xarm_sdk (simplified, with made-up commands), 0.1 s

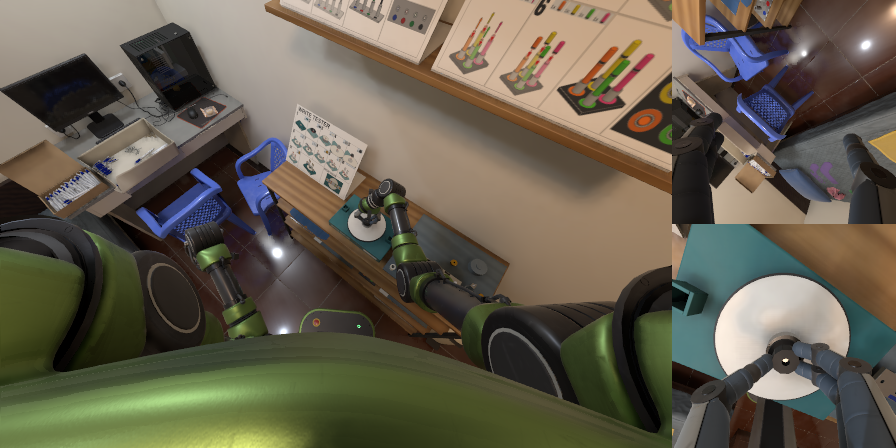R 566 -96 88, -1 -6 -100, 1 -100 5, 19, tips 0 -19 144, 12 18 146, -12 17 146. L 327 462 214, 42 39 -82, -90 5 -44, 126, tips 0 75 145, 12 -74 147, -12 -74 147. Base. Camera 97 7 980, 44 4 -90, 8 -100 0
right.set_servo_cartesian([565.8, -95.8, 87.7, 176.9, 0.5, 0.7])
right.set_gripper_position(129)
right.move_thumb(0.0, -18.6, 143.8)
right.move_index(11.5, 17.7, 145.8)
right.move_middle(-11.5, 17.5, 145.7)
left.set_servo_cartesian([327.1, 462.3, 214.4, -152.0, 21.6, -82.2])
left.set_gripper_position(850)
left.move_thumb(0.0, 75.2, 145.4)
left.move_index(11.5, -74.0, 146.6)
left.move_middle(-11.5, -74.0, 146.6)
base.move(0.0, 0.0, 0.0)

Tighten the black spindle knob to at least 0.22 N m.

right.set_servo_cartesian([565.8, -97.0, 89.0, 178.1, -0.1, -32.3])
right.set_gripper_position(28)
right.move_thumb(0.0, 3.2, 134.0)
right.move_index(11.5, 0.8, 138.9)
right.move_middle(-11.5, -0.5, 138.1)
left.set_servo_cartesian([326.7, 462.3, 214.5, -151.9, 21.6, -82.1])
left.move_index(11.5, -74.1, 146.5)
left.move_middle(-11.5, -74.1, 146.5)
base.move(-0.2, -0.1, 0.0)
